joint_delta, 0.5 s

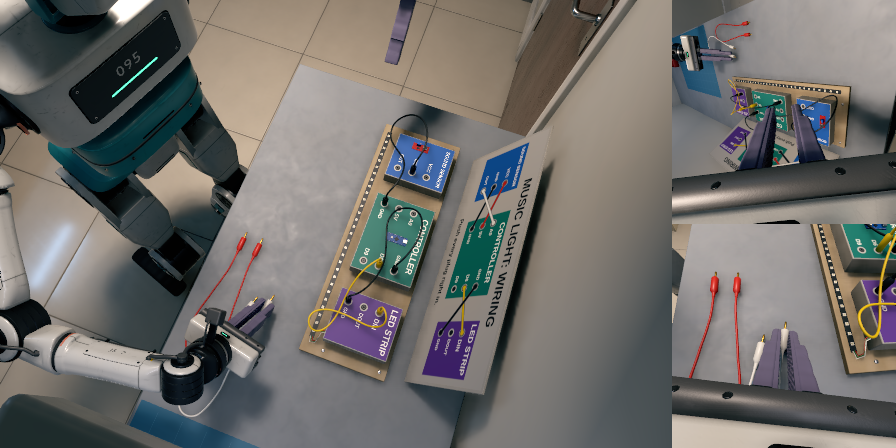R joints 48 38 -45 81 -84 82 -70, 501 -127 31, -7 68 -73, 99 12 1, 10. L joints 41 90 -25 99 -52 84 -145, 417 365 246, 24 -63 -74, -30 68 -67, 23. Torso joints 344. Camera 731 -214 1071, -21 28 -94, 78 63 2

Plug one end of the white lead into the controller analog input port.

R577483476668404485512490 L500500499499501499499500
